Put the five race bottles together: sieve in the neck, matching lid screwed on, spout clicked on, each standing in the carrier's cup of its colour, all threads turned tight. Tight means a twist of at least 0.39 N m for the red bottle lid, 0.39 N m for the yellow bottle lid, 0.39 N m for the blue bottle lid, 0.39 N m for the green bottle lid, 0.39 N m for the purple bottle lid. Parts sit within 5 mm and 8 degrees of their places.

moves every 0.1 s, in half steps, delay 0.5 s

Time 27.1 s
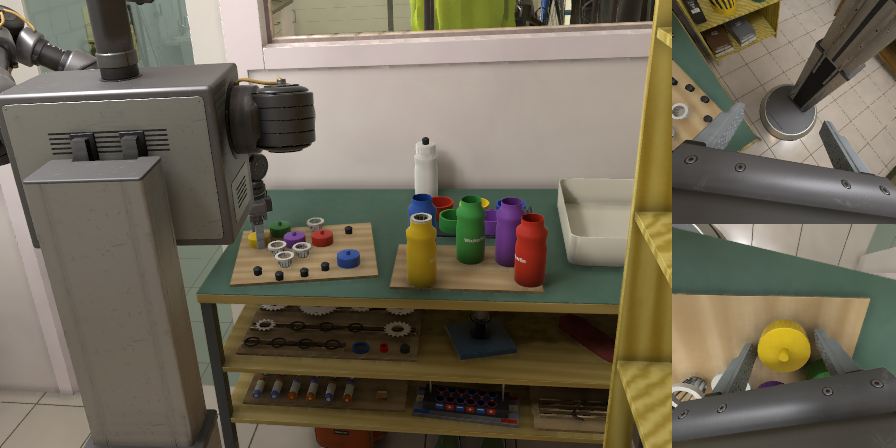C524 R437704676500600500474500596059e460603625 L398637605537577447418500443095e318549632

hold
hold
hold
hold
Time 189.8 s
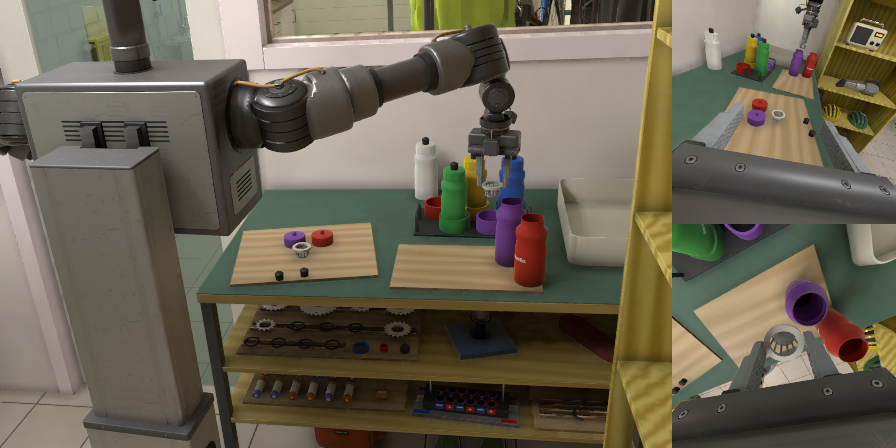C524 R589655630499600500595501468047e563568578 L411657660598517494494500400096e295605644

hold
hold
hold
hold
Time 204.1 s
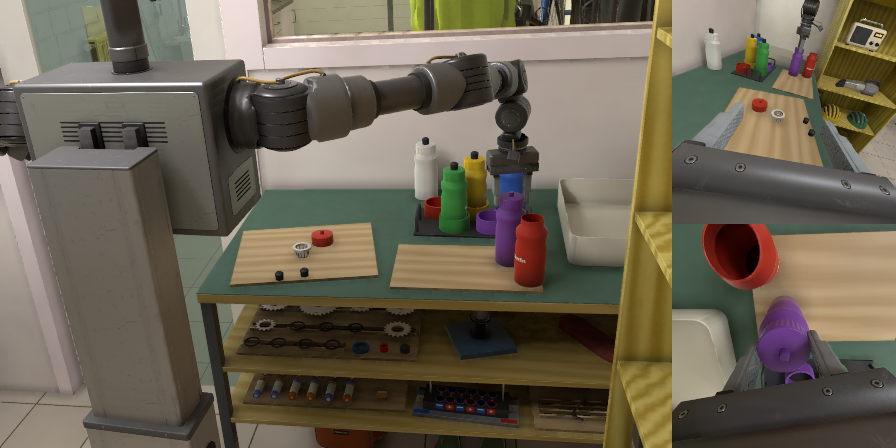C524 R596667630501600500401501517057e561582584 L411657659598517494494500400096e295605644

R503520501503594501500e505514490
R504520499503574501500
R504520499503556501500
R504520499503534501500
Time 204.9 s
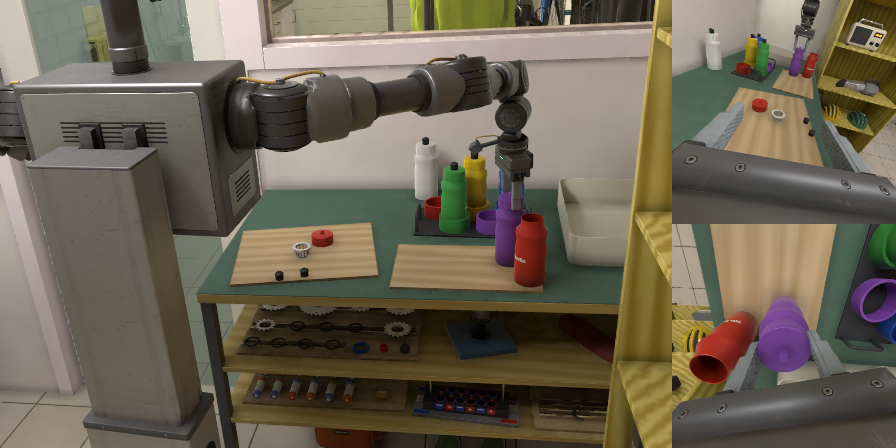C524 R596667630501600500498500600057e561583584 L411657660598517494494500400096e295605644

R502502499
R500502500502500499500
R500502500
hold
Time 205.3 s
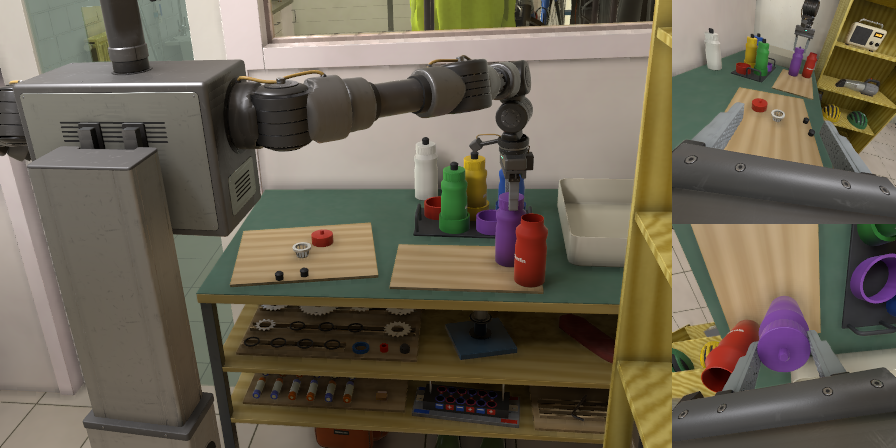C524 R596667630501600500510500600057e561584584 L411657660598517494494500400096e295605644

hold
R503502501500500500518
hold
hold
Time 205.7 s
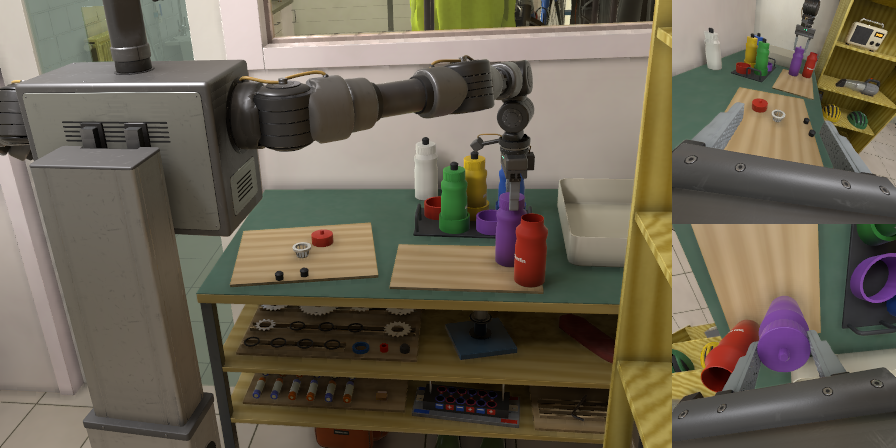C524 R596667630500600500510500600057e561583583 L411657660598517494494500400096e295605644

hold
hold
hold
R499492498
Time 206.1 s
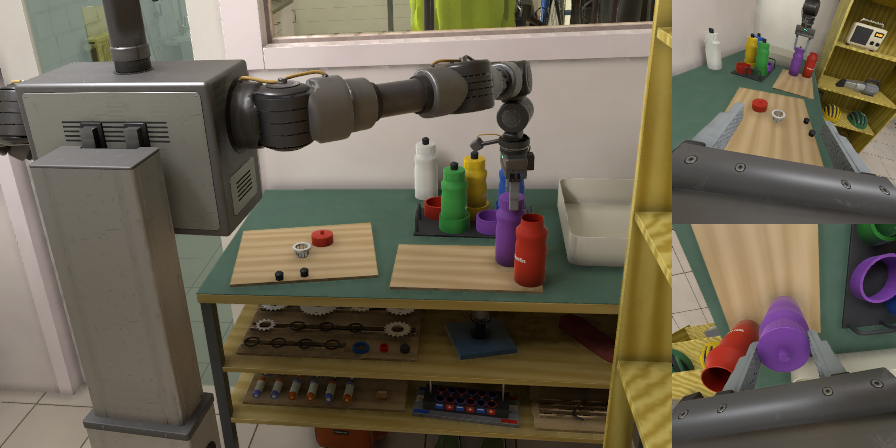C524 R596667630500600500510500600057e561583584 L411657660598517494494500400096e295605644

R498480501
R496462501500498500500
R492442501500494500500e508458488
R473442498500480500462e515444468
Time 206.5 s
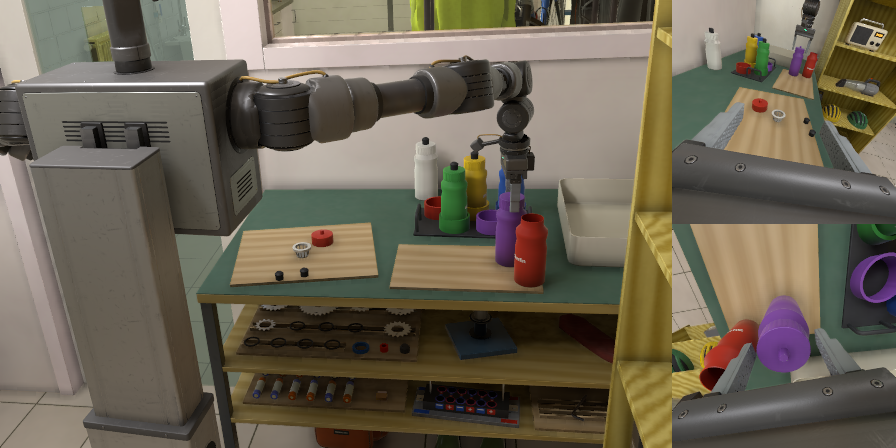C524 R597667630500600500510500600075e561584584 L411657660598517494494500400096e295605644

R443466497500460500500e520452453
R415496493500440500500e520468451
R396516494498424501500e516482459
R388526495498418501500e509492475
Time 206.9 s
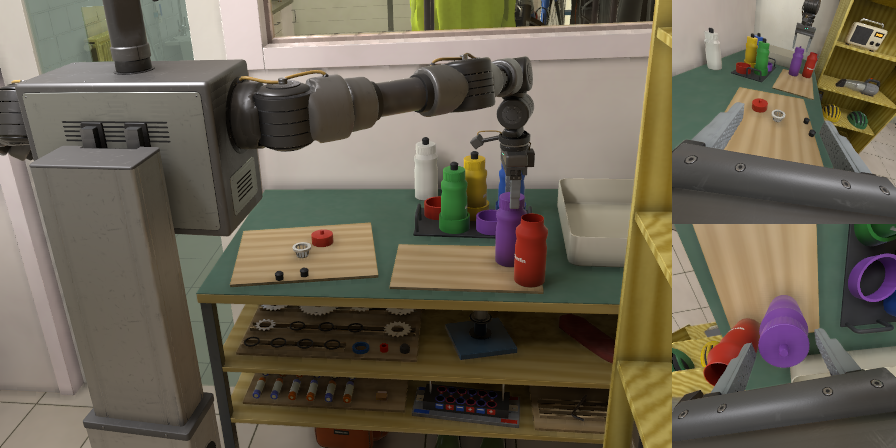C524 R596663631500600500509500600075e562580582 L411657660598517494494500400096e295605644

R385532496499416503500e505498485
R385530496501416502500
R384530494501414502500
R383530492500414500500
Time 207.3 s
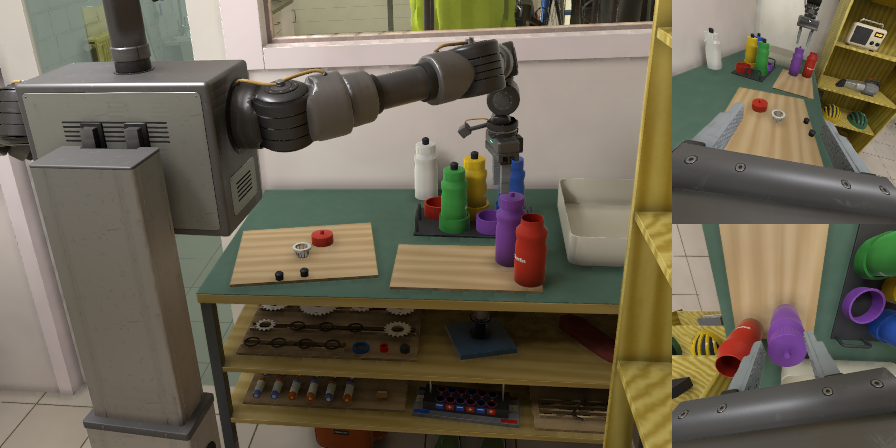C524 R585657630501600500480500598037e565572574 L411657660598517494494500400096e295605644

R386530493498416501500
R386530495499416503500
R385530496499416503500
R385530496501416502500
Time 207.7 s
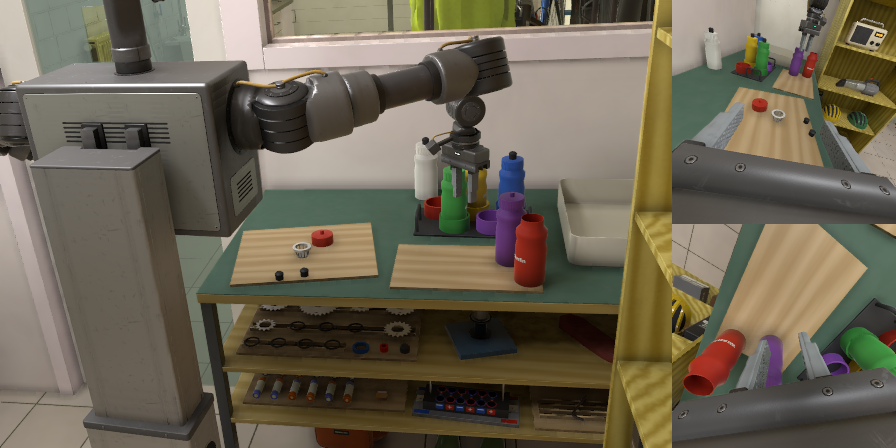C524 R563663629501600500431500572037e566572572 L411657660598518494494500400096e295605644

R386530495500416500500
R388530493500416500500
R386530493500416500500
R386530495501418502500e448512576
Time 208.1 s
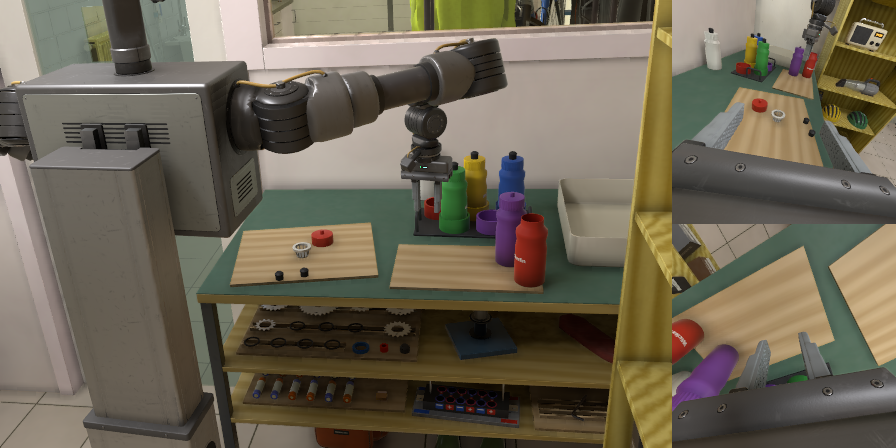C524 R541669628500600500403500524037e563574579 L411657660598518494494500400096e295605644

R386530495499418503500
R386530495498418501500
R384530494500416500500
R385528496500416500500
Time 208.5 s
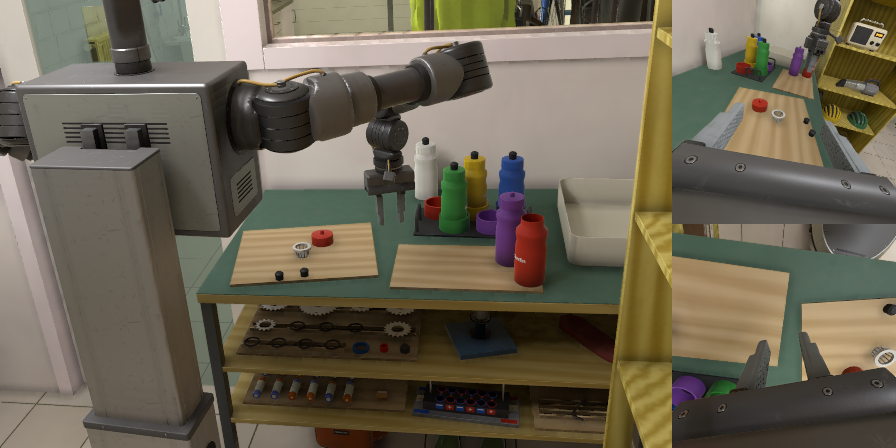C524 R519674627501600500405501468037e556578592 L411657660598518494494500400096e295605644

R386528493501416502500
R386530495500416500500e399526572
R386530495500416500500e393528566
R393528495500422500500e393524557
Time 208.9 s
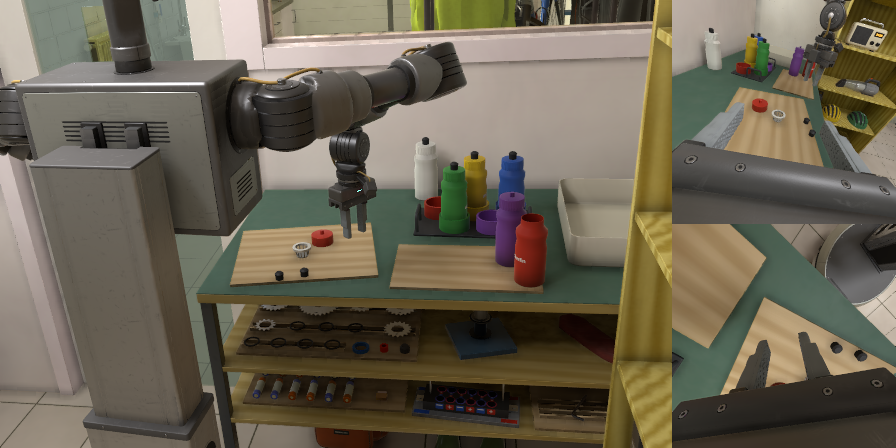C524 R497680627500600500436500423037e543582608 L411657660598517494494500400096e295605644

R403526493501428502500e405522544
R425520495501444502500e424518530
R449514496500462500500
R474506499500480500500
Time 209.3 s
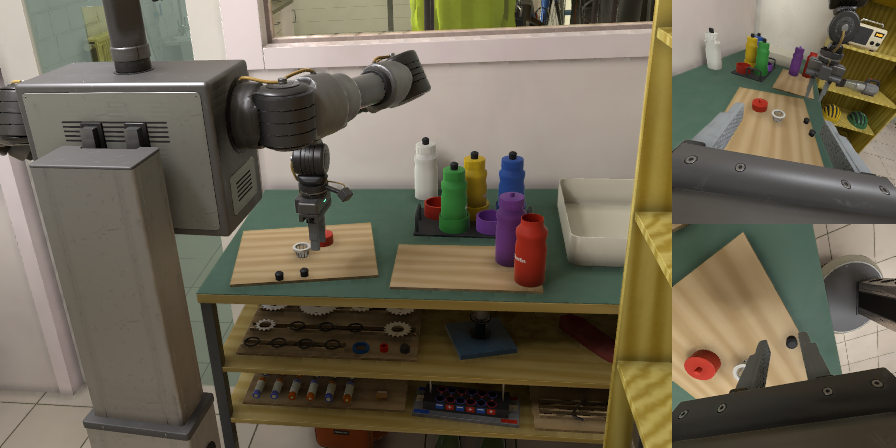C524 R475686626500600500487500401037e524587622 L411657660598518494494500400096e295605644

R491502499
hold
R500500500500500500500
hold
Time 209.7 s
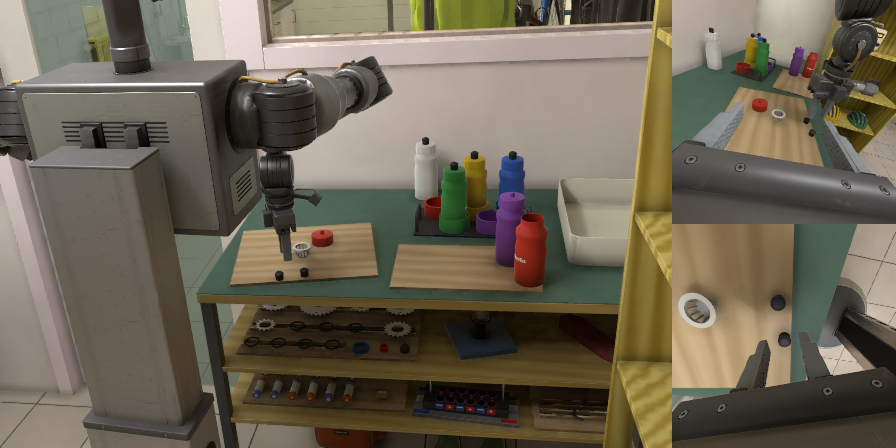C524 R457691625500600500531500405037e509591629 L411657660598517494494500400096e295605644

R500502500
R500512500
R497528499
R497548499
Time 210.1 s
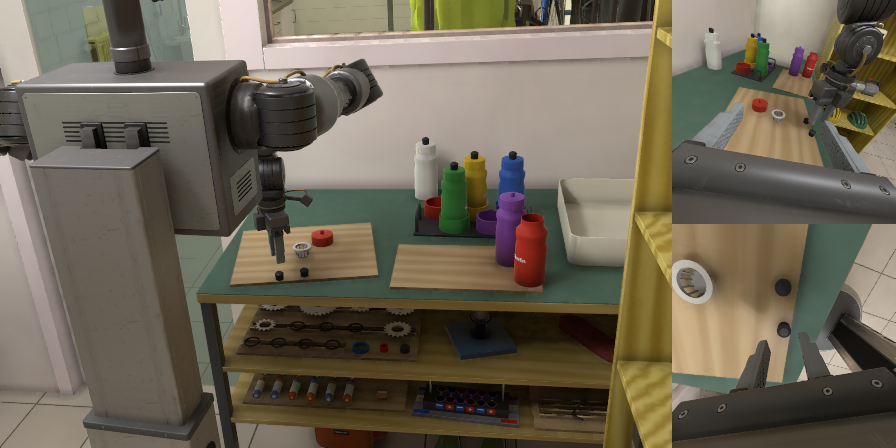C524 R455691625500600500537500407037e508591629 L411657660598517494494500400096e295605644

R497558499
R500550500501500502500
R500536500501500502463
R502520499
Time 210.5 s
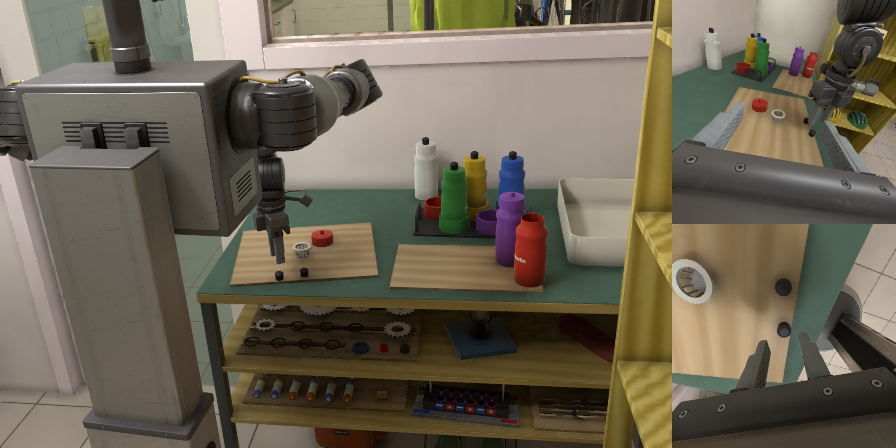C524 R455692625500600500537500407037e507593629 L411657660598517494494500400096e295605644

R500510500
hold
R500502500
hold
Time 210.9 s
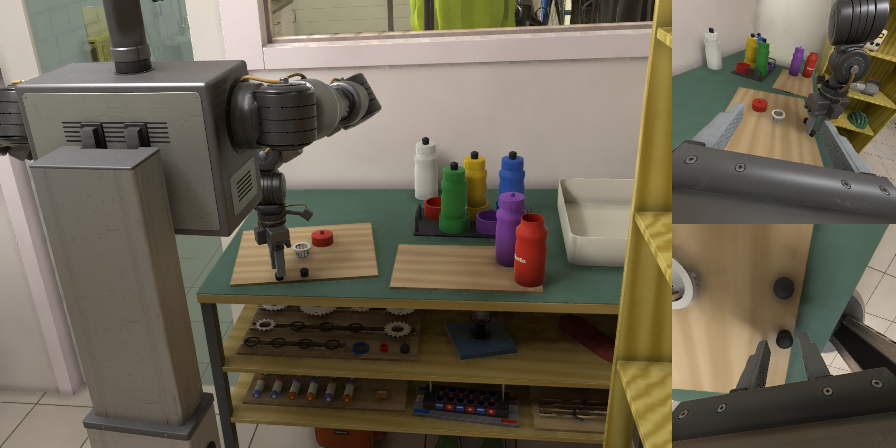C524 R455702625500600500537500407037e507601628 L411657660598517494494500400096e295605644

hold
hold
hold
R500488500
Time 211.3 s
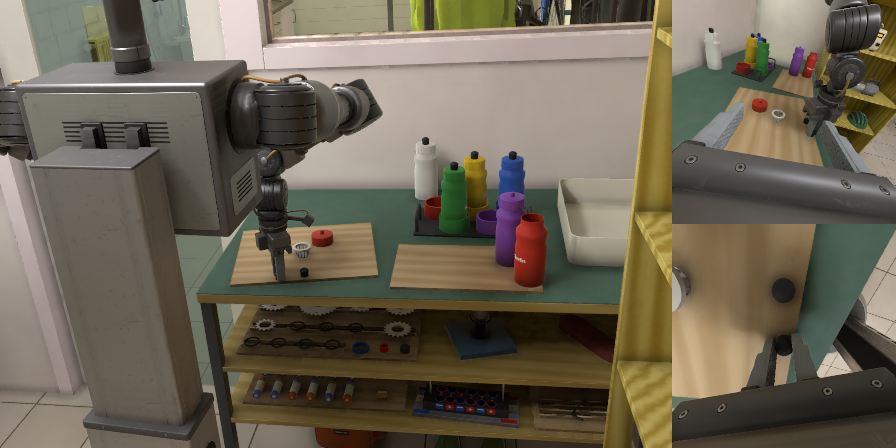C524 R455704625500600500537500407020e507602628 L411657660598517494494500400096e295605644

R504474499500498500500
R524450501500488500500
R550436502500478500500e549434494
R583430504500464500500
R607432503500454500500
R620436504500448500500
R623438505498446501500
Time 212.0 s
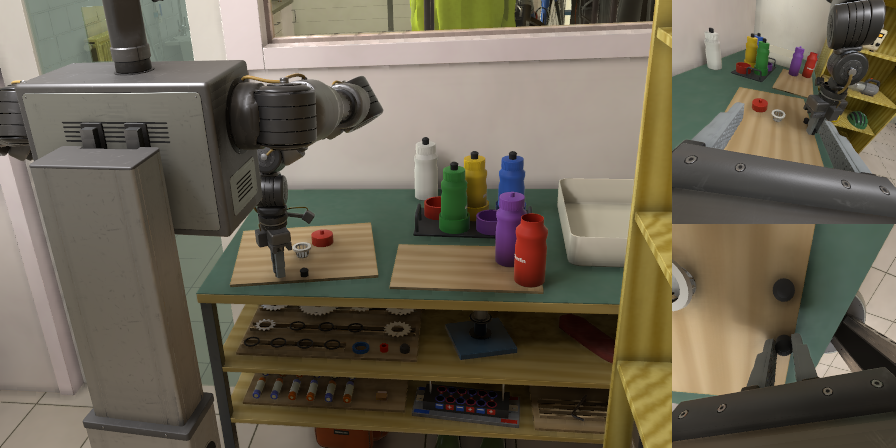C524 R456700625500600500539500408020e508598628 L411657660598517494494500400096e295605644

R623440505498446501500e599432429
R623442505500446500500
R623444505502444499500
R625448507500442500500e589470403
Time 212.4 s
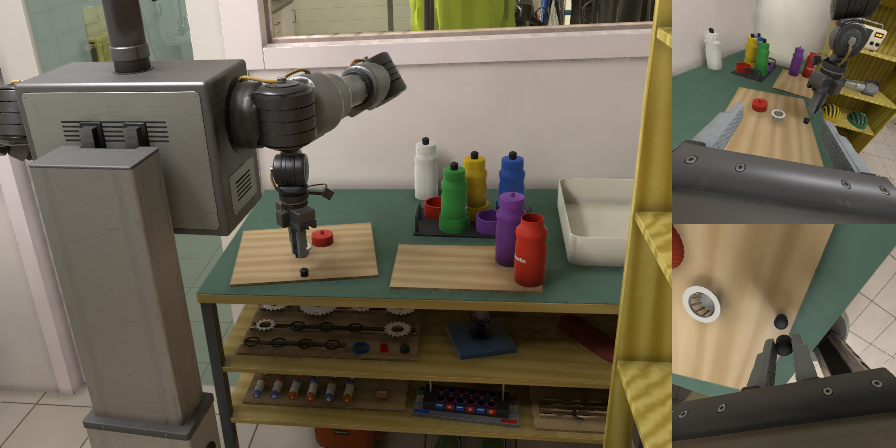C524 R474686626500600501563501422020e526584621 L411657660598517494494500400096e295605644

R627456506500442500500
R629460505500442500500
R630462507502442499500
R630462507501442497500
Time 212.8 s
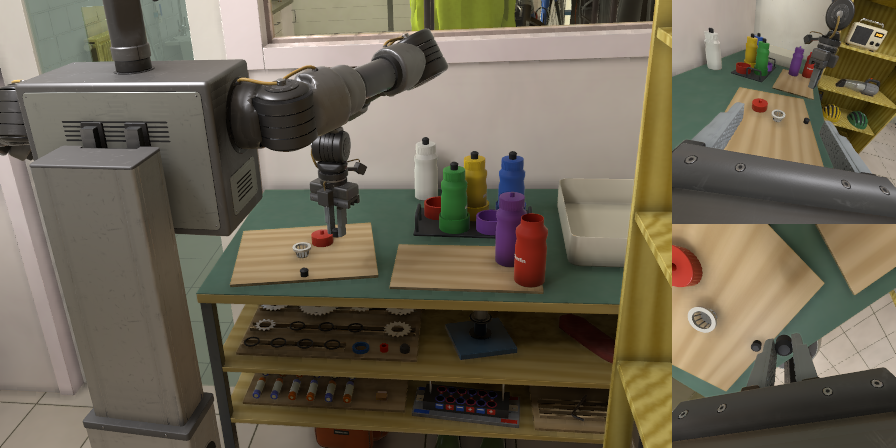C524 R498675627499600500586501449020e545572606 L411657660598517494494500400096e295605644

R629464505499442498500
R630466507499440498500
R631472506500440500500
R631478506502440499500
